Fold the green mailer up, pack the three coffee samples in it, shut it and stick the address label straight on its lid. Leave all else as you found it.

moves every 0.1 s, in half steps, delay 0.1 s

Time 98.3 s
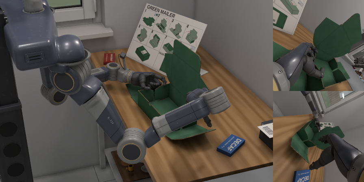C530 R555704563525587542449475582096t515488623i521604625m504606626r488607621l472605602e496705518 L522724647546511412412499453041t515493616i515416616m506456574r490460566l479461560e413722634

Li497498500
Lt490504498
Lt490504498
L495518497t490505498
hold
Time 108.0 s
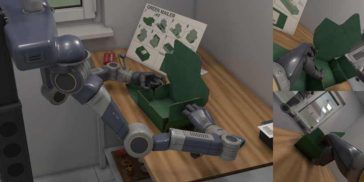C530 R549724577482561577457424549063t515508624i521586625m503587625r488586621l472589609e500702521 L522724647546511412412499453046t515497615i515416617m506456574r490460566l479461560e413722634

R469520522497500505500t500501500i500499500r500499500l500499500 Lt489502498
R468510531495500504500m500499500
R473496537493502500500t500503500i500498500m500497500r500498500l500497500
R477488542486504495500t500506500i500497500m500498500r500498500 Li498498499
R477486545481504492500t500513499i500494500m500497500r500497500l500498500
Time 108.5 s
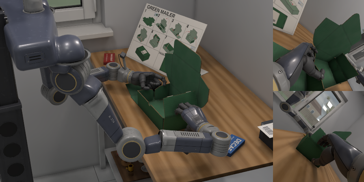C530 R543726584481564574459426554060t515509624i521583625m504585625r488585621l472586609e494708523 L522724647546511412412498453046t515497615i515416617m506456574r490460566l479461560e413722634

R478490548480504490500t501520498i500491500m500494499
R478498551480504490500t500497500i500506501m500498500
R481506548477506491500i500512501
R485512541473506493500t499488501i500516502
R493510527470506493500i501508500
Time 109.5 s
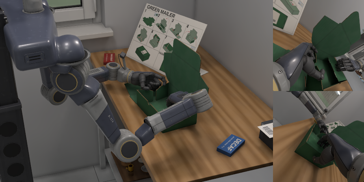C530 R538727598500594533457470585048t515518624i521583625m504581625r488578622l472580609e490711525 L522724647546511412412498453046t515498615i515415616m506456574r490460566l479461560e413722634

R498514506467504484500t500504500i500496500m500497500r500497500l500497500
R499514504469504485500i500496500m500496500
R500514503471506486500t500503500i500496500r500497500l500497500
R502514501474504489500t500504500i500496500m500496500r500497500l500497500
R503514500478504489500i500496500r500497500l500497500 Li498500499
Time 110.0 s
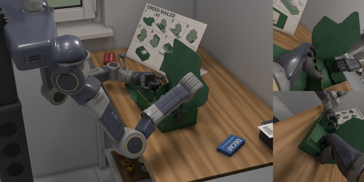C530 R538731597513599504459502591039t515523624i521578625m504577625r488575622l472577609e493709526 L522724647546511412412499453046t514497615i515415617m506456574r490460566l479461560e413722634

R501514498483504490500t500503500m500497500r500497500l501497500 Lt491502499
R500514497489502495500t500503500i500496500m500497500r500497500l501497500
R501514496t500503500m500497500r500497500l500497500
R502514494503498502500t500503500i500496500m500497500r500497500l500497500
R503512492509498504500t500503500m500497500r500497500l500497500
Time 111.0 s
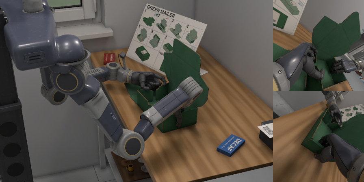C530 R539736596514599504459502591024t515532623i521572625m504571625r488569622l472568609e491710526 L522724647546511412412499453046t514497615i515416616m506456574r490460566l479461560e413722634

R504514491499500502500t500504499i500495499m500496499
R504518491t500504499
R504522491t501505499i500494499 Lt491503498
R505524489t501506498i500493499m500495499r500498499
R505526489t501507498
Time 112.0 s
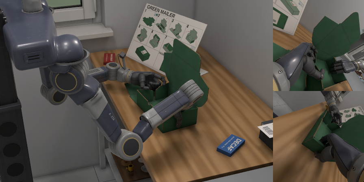C530 R539737595514599506458500591022t515535623i521573625m504572625r487570621l472568609e490710526 L522724647546510412412499453045t515497615i515416616m506456574r490460566l479461560e413722634

R505494489t502512495i500488497m501492498
R504492491t502513495i500487497m501491498
Rr500497499
Rt501514495i499487497m500491498
Rt501515494i499486497r500497499
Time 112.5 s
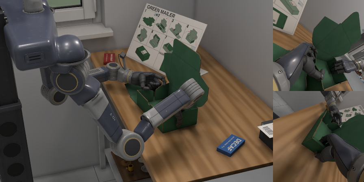C530 R539736594513599505458501591021t516535622i521572625m504571625r487570621l472568609e491710525 L522724647546511412411499453046t515498615i515417616m506456574r490460566l479461560e413722634

Rt501517494 Li498498499
Rt502519492i500484496m500489497l500499500
Rt502520492i500484496
Rt502521491i500483496m500489497l500498500 Li498497500
Rt502521491m500490497r500497500
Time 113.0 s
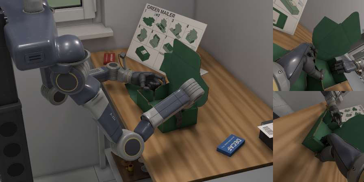C530 R540736594513599504458502591017t516537622i521569625m504569625r487569621l472567609e491710525 L522724647546511412412499453046t515498615i515417616m506456574r490460566l479461560e413722634

Rt502522490i499484496m501490497
Li497497501
Rt502521490m501491498r500498500l500498500
hold
Rt503520491i500489497m500493499r500498500l500497500
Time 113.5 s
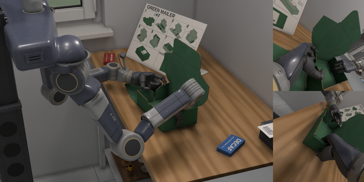C530 R540736593514599504459502591004t516542620i520562624m505562624r487565621l472564609e491710525 L522724647546511412411499453047t515498615i515415617m506456574r490460566l479461560e413722634

Rr500498500
R498496503i500489497m500493498r500498500l501498500
Rt502521490i499488496m500492497r500498500l501497500
Rr500498500 Li497499500
R498498503r500498500l500498499 Li497500499
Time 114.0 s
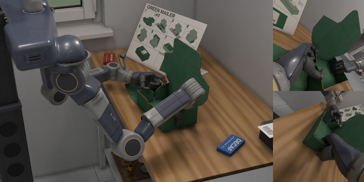C530 R540736593514599504459502591004t516542621i521561624m504561624r487563621l472562610e491710525 L522724647546511412412499453047t515498615i515415617m506456574r490460566l479461560e413722634

R499496504r500498500l500498499
hold
Rt503522490r501497499l500499500
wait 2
R498498503503500500500t502521490i500489496l501498500
R500498503506500499500t501510496i500495499m500497499r500499500l500499500
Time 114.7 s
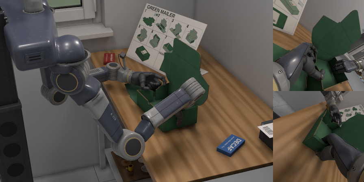C530 R540735593514599504458502591004t516542622i520561624m504561624r488562621l472561609e491710525 L522724647546511412412499453047t515498615i515416616m506456574r490460566l479461560e413722634

R502498504508500499500t500499500i500501500m500501500r499500500l500501500
R502494504513500495500t500498500i500502500m500502500r500502500l500502500
R502492504517498490500
R503488502526496481500
R503484500533494475500t499502499i500498500m500498500r500499500
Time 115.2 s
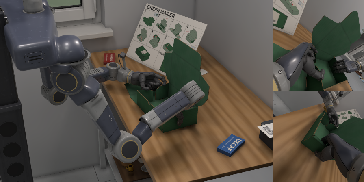C530 R541734594519597516457494590010t516538622i521563625m504563625r488563621l472563610e486713524 L522724647546511412412499453047t515498615i515416616m506456574r490460566l479461560e413722634

R502482497535492471500t499503499i500497500
R504482498535490468500t499504499 Li497499501
R503484500536488467500i500498500
R503484500534488470500t499494502i500502501m500497501r500497501l500495500
R503490500520494482500t500498501i500499500m500499500r500495500l500496500
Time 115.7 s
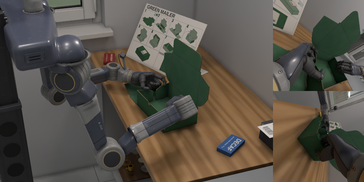C530 R543729595541577549445478581008t516539622i521561625m504562625r488563621l472563610e473719523 L522724647546511412412499453047t515498615i515416617m506456574r490460566l479461560e413722634

R503498500506498495500t501511496i500492497m500497498r500498499
Rt503526489i500485494m500493496r500496499l500498500 Li498499499
Rt503527487i499485494m500492496r500497499
R497500500500500500500t503524489r500498499
Ri499485494m500492497r500497499
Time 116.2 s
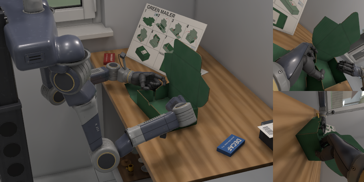C530 R544728595544572554442477578004t515540622i521559624m504560624r488558621l472558610e472719523 L522724647546511412412499453046t515498615i515416616m506456574r490460566l479461560e413722634

hold
Rr500498500
R499500502
hold
Rr501497499
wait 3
R499514502t503519492i499489496m501493497r500498499 Li497498500
R499528502t502515494i499491497m501495498 Lt493503499
R499538502t502512495i500492497r500498499
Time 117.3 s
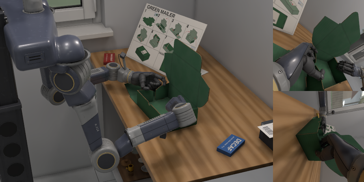C530 R544728595545571554442477578004t515540622i521559624m504560625r488558621l472558610e472719523 L522724647546511412412499453047t515498615i515416616m506456574r490460566l479461560e413722634

R499544502t503510496i500492498m500496499r500498500
R500546503t505508498i500493498m500496499r501498499
R502536504t506508498
R500534503t505507498i500494498m500497499r501497499
R500538503r500498499
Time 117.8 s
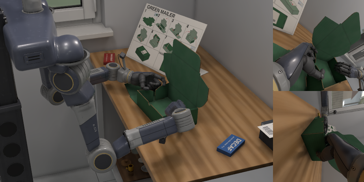C530 R543733595545571555442476578005t511540622i520560625m504560625r487561622l471558610e470719524 L522724647546511412412499453046t515497616i515416617m506456574r490460566l479461560e413722634

hold
R503532502t505508498i500495499 Li498499499
Rl504497499
hold
hold
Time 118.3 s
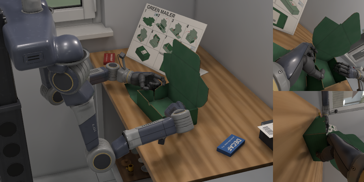C530 R543734595545571554443477579006t510538622i520559624m504559625r487560621l469561610e469720524 L522724647546511412412499453046t515497616i515416616m506456574r490460566l479461560e413722634

R504522501t504506498i500497499m500499499l503498499
R504520501500496503500t501502500i500499500m500499500r500499500l501499500 Li498498500
R504516501t500499500i500501500m500501500r500501500l500501500
R506512499t500498500i500503500m500503500r500503500l500502500 Li498498501
R506508499502496501500t500498500i500504500m500504500r500505500l499503500
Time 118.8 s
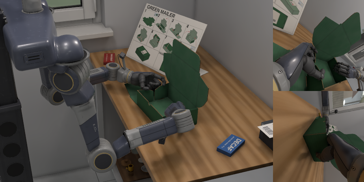C530 R543735595544572553443477579009t510535623i520560625m504559624r487560621l469562610e470720524 L522724647546511412412499453046t515497616i515416616m506456574r490460566l479461560e413722634

R504500498500498503500t501501500i500499500m500501500r500501500l501500500
R506482499493504507500t501496500i500503500m500505500r500504500l501505500
R504462501482508512500t503494500i500505500m500505500r500504500l502509499e535486488 Lt492503499i498497500
R499450502472510519500t503489501i501510500m500509500r500508500l502509500
R497452500467510526500t503491502i501507501m500506501l501507500
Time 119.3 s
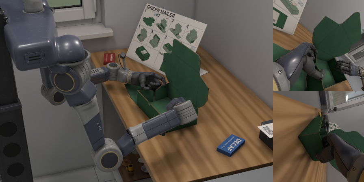C530 R543729595538583541449482584023t512529623i520567625m504567624r487567621l470571609e478717522 L522724647546511412411499453046t515498616i515417617m506456574r490460566l479461560e413722634

R494458501464508533500m500504501l502503500
R494464498462508536500t502497501
R495468497462506536500m500501500r500501501 Li497496499
R497472493466506534500
R503484482476504523500
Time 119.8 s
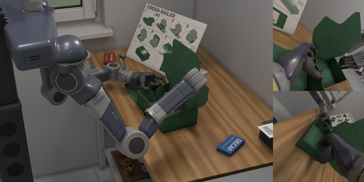C530 R541719592509599507458498591034t515522625i521571626m504571625r487572622l472574610e499704525 L522724647546511412411499453046t515498616i515417616m506456574r490460566l479461560e413722634

R507500476490502510500 Lt491502498i497496500
R507516483
R505528494500500500500
R500532500 Li497496500
R500538500
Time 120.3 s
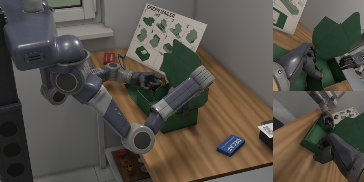C530 R542721589505600504459498591033t515522625i521570625m504571625r487572622l472574610e500703524 L522724647546511412412499453045t515497615i515415616m506456574r490460566l479461560e413722634

R502532497
R503522495i500503502
R503520495i500504502 Lt492504499
hold
Ri500503502 Li498497500
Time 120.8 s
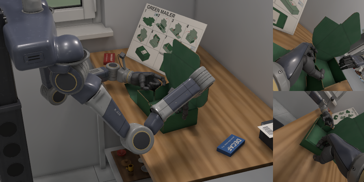C530 R542721589504600505459498591033t515522625i521570625m504571625r487572622l472574610e500703524 L522724647546511412411499454046t515497615i515415616m506456574r490460566l479461560e413722634

Ri500503502
R501518498t500501500i500503501r500499500l500499500 L500514497
R503506502494498498500i500501501m500499500 L498500499i498498500
R504490508495494497500 L496484502503502500500t496495496i499503494
R502482511498494496500 L491476513513510499500t502489492i501505493
R496482509501494496500i500499500 L484472523524516497500t505488493i502506493
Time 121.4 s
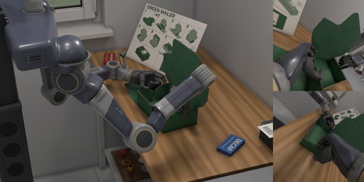C530 R543720590505600503456500590033t515523625i521571626m504571625r487571622l472573610e501702525 L522723647545513411411499455043t510495614i514417614m506456574r490460566l479461560e413722634

R491488509502494494500i500499499 L477474528534524500500t504491495i501506496e528488547
R491496509502494494500 L477480533543528501500t502495499
R495502511503494495500 L477484535546530501500t501490499i502510497m500500498r500500498l500500498
R496504509503494495500 L478484534544530500500t501496499i501502499m500500499r501500500l500500499
R494504508503494495500 L479486532544530500500t500501499i500499500m500500501r500500501
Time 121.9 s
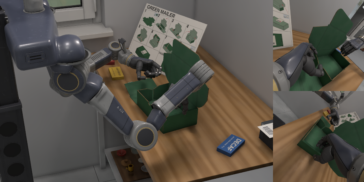C530 R542718593509599505451500587032t515523625i521570625m504571625r487571622l472573610e502701526 L515718657521549415402512483021t516479607i517428607m506456573r490460565l479461559e422718649

R494504508503494495500t500502500r500499500l501499500 L479488532546530498500l500500501
R495508506502496497500t500501500i500499500m500499500 L481492530545530495500m500500501
R495512504501496498500 L482498529544530490500
R497516500 L485506528543530484500i500499500
R498518499 L486510529540530482500
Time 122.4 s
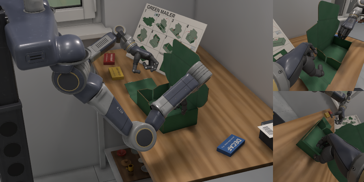C530 R541721595511599507447500585030t515524625i521569625m504570625r487570622l473572610e500702526 L510718667505580440403519517027t516483607i516424607m506456574r490460566l478461560e427713660

R498520499 L486512527540530479500
R498520499 L486514527540530479500
R498518499 L486514527541530480500
R498518499t500505500i500496500m500496500r500495500l500496500 L484516526540530479500
R498516499t500506500r500494500 L484526523537530475500
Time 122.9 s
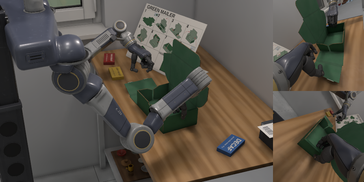C530 R541726595511599508447500585030t515524625i521569625m504569625r487570622l473572610e499704526 L507722675508595469416523549028t516483607i516423607m506456574r490460566l478461560e427711663

R500512497i500496500m500495500r500494500l500495500 L483536520531530473500
R498506499t500505500i500495500m500495500r500494500l500495500 L483552517521528471500
R498502499t500505500m500495500r500494500l500495500 L483566513508524471500
Rt500505500i500495500m500495500r500494500l500494500 L490564507494514474500
Rt500505500i500495500m500495500r500494500l500494500 L495552504486506478500
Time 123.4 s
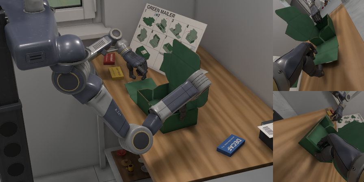C530 R541728595511599508447500585013t515534625i521562625m504561625r487559622l473563610e498705526 L503737681530594481439534572028t516483607i516423607m506456574r490460566l478461560e422714660

Rt500505500i500495500m500495500r500494500l500494500 L497530500489502487500
Ri500495500m500495500r500494499l500494500
Rt500500499i501500500m500495500l500494500
R498500499t500508498i500496499m500499500r500498499
Rt502521493i499491497m500497498r501498499 L500502497t501500500
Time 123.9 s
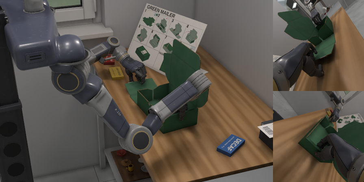C530 R541728595511599508447500585007t515534625i521558626m504555626r487553622l472555610e498705526 L503741681535591477442540571028t516483607i516423607m506456574r490460566l478461560e421714659

Rt503532486i499485494m500495496r501497499
Rt504534483i499483492m500492495r501495498
R497500498t503533484i499481492m501491496
Rt503532485 Lt501500499
Rt503531485
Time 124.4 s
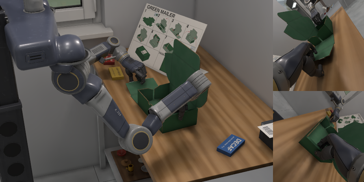C530 R541728595512599508447500585003t516539624i520558626m504556625r487554622l472553610e498705526 L503741681535591477442540571028t516483607i516423607m506456574r490460566l478461560e421714659

hold
hold
L510500485496504499500
L523496475495506497500
L523484472498504496500
L517468476502502497500
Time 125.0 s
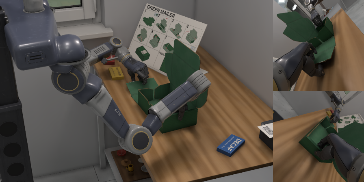C530 R541728595511599508447500585003t516539624i520558626m505556625r487554622l472553610e498705526 L506740678535590475444542572027t517482606i516423607m506456574r490460566l478461560e423714660

L512452477507502497500
L509444474508500499500t499500500e499500502
L511440468508498499500
L515440462508498499500
L519442452508500499500
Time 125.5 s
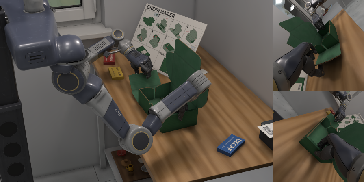C530 R541728595511599508447500585003t516538624i520558626m505556625r487553622l472553610e498705526 L510727671537591481445538574027t516483606i516423607m506456574r490460566l478461560e423714659

L521446446510500500500
L525452441510498500500
L525460437511498498500
L525470437510498497500
L525480437508498499500
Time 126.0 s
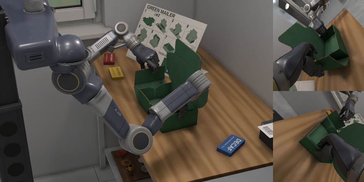C530 R541728595511599508447500585003t516538624i520558626m505556625r487553622l472553610e498705526 L518713654538592491444530577028t516483606i516423607m506456574r490460566l478461560e427714657

L525486437508498499500
L522488449507498497500
L495496506498500499500t501500500
L468498568493502500500
Rt501531485 L456486592497500500500
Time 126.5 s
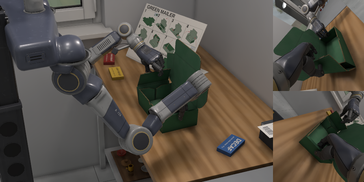C530 R541728594511599508447499585003t516539624i520558626m505556625r487553622l472553610e498705526 L520711649538592494444528578027t516483606i516423607m506456574r490460566l478461560e429714656

L459472584506500499500
L475478549
L491492516503500500500
hold
hold
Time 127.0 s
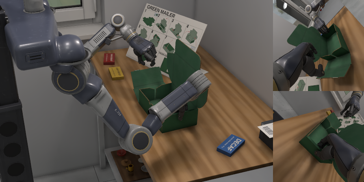C530 R541728595511599508447500585003t516539624i520558626m505556625r487553622l472553610e498705526 L514707664539592496444527578028t517483606i516423607m506456574r490460566l478461560e428712661

hold
hold
L500498497
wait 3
Lt500500501i500499502m500500501
Lt501504508i500493510m500499511r500501505l501501501
Lt503513515i501482516m498489532r499499525l502503513
Lt499523516i502476514m498461547r498473550l499491538
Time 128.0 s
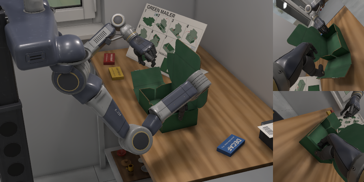C530 R541728595511599508447500585003t516539624i520558626m505556625r487553622l472553610e498705526 L514707663538592496444527578032t517485611i516419614m506457581r490461569l479461561e428712661

Lt497523509i504483507m498441538r496443549l493459547
Ri499480491m500491495 Lt497516502i504493501m500448518r499441529l491438530
Li503496499m500475502r499457506l494445506
Lt500504499m500490499l499474495
Rt501531485i504479491 Lr500491499l501489495
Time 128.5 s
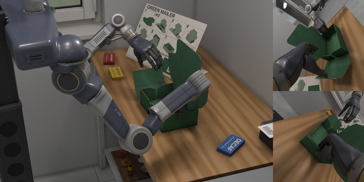C530 R541728595511599507447500585003t515539624i516558625m504556625r488553622l472553610e498705526 L514707663538592496444527578096t516511623i521395624m504397625r487397622l472401605e428712661

R498498499 Ll500495497
L490500520502506497500t500492501i500513501m500511500r500508499l500504502
L478502558506520492500t500488501i500516501m500513500r500512500l500509505
L469504584508528489500t499487501i500514501m500513500r500511500l500509504
L466504592509532487500t499494501i500501500m500501500r500507500l500504502e496466554
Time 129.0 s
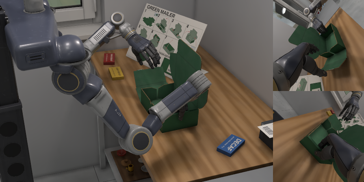C530 R541728594511599508447500585003t515539624i517558625m504556625r488552622l472553610e498705526 L511708672542591495453526584081t516503624i521408625m504405625r487403622l472405607e428711664

L468508585509530487500t500486501i500506501m500504501r500508500l500504502
L472516576507526487500t500495500i500503500m500505500r500504500
L479532556504520488500t500499499m500505500r500504500
L488554533500514490500t500503500i500499500m500501500
Rt500530485r500497499 L497562510495510494500t500491500i500504500m500503500r500502500l500501500
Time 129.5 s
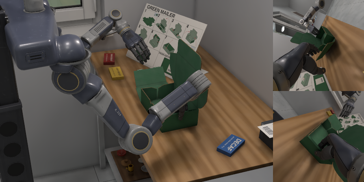C530 R541728595511599507447500585003t515539624i517558625m504556625r488552622l472553610e497705526 L505716692551585487479527594068t515495625i521412626m504411625r487412622l472410609e426703675

L503556492488508496500t500498500i500501500
L510540475481508499500t500492500i500503500r500501500
L517520463474512501500t500503500i500499500
L520504458469512502500
L521498454468512504500m500499500
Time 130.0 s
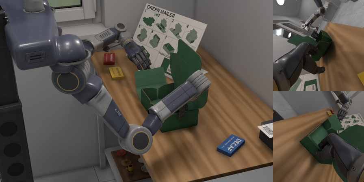C530 R541728595512599507447500585003t515538624i517558625m504555625r487552622l472553610e497705526 L507725686550580468488543589060t515490625i521415626m504415625r487413622l472411609e429703674

Rt499530485i503478490 L519498452467512506500
L519498452467510506500
L519502452470510503500m501500500
Ri501479491 L519508450472510502500
L513512451476506503500
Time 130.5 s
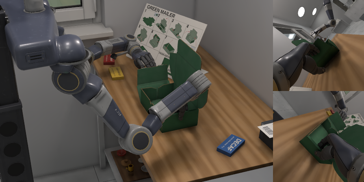C530 R541728595511599507448500585003t515538624i519558626m504555625r487552622l472553610e497705526 L513724673543567440494569572063t515492625i521414626m504414625r487413622l472411609e438699673

L503516451485502504500
Rt498531485i500480491 L498512452494500505500r500501500l500501500
L501502454t500493500i500504500m500503500
Rt497531485i498482492m500492496 L505492455506498505500t501484499i500508500m500505500r500503500l500503500
Ri494487495 L513486455515498506500t502473496i500514499m500508499
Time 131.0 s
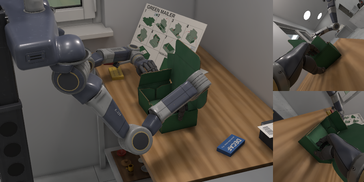C530 R541728595512599508448500585003t519537625i527556626m504554624r487552622l472553610e497705526 L514727660539563433493575566058t515489625i521416626m505415625r487414622l472412609e439704666

L515486454520496507500t501481496m500508499r500503500l500503500e486518482
Ri498483493m501493497 L514488456520494507500t499511500i500494500m499499500
Ri499482492 L515498454519496508500i500486501
L518506451519496508500i500480502m499491502
Rt496534484i497487494m501495498 L516510457515496506500i501476503m500494502
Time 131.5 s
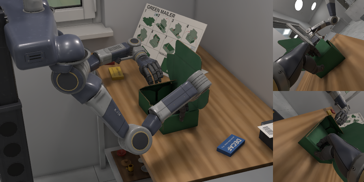C530 R542728593512599507448500585004t516535625i523555625m504553624r487551621l472553610e498705526 L518723651537576446485562577042t515485624i521436622m504419625r488417622l472416609e435709661

Ri497489495m500497498 Li501468504m500499501
Rt504537483i497486494m500496498r501497499 Li501463504m500501500
Li501459502
Li501455501
Li500452500m500501500
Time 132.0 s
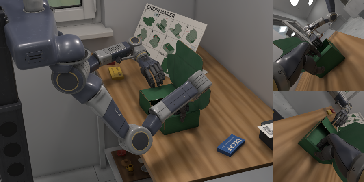C530 R542728593512599506448501586004t516533626i521552624m504551623r488549621l472553610e498705526 L519724649537579451483558580047t515488624i521435622m504417626r488417622l472416609e434710660

R491500513503498500500t503539482 Li500452498
Rt502535484i498483492m501494497r500496498 Li500498499
L497500500501500498500i500520503
Li500517504
Li500516502
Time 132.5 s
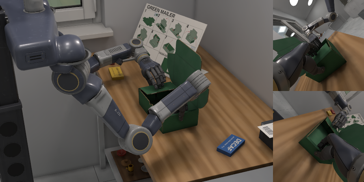C530 R541728595512599507447500585003t516536625i518555625m505553624r487550621l472553610e497705526 L520725646537579450484558580061t515489624i521409625m504417626r488417622l472416609e434711659

Lt501492500i500504501m501503500r500501500l500501500
hold
L498498499t501492500i499500500m500503499r500502500l500502500
Li500501500m500504499r500502500
Li500502500r500503500l500502500
